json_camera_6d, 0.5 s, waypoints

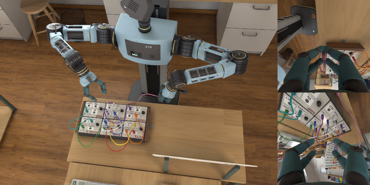R -208 13 1336, 48 79 39, 76 -59 25, 46, tips 19 -31 131, 19 31 131, -19 31 131, -19 -31 131. L 130 24 1373, -23 39 89, -14 89 -43, 0, tips 19 5 131, 19 -6 132, -19 -8 130, -19 11 130. Base. Camera 1383, -8 -48 -87
{"right": {"position": [-0.208, 0.013, 1.336], "rotation": [-0.429, -0.178, 0.886, 0.765, -0.593, 0.252], "gripper": 0.046, "thumb": [0.019, -0.031, 0.131], "index": [0.019, 0.031, 0.131], "middle": [-0.019, 0.031, 0.131], "ring": [-0.019, -0.031, 0.131]}, "left": {"position": [0.130, 0.024, 1.373], "rotation": [0.963, 0.223, 0.155, -0.138, 0.894, -0.427], "gripper": 0.000, "thumb": [0.019, 0.005, 0.131], "index": [0.019, -0.006, 0.132], "middle": [-0.019, -0.008, 0.130], "ring": [-0.019, 0.011, 0.130]}, "base": [0.000, 0.000, 0.000]}

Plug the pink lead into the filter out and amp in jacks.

{"right": {"position": [-0.198, 0.013, 1.419], "rotation": [-0.586, 0.012, 0.810, 0.506, -0.776, 0.377], "gripper": 0.046, "thumb": [0.019, -0.031, 0.131], "index": [0.019, 0.032, 0.132], "middle": [-0.019, 0.031, 0.131], "ring": [-0.019, -0.031, 0.132]}, "left": {"position": [0.013, -0.024, 1.301], "rotation": [0.895, 0.306, 0.324, -0.141, 0.884, -0.446], "gripper": 0.000, "thumb": [0.019, -0.004, 0.127], "index": [0.019, 0.010, 0.124], "middle": [-0.019, 0.003, 0.125], "ring": [-0.019, -0.001, 0.126]}, "base": [0.000, 0.000, 0.000]}
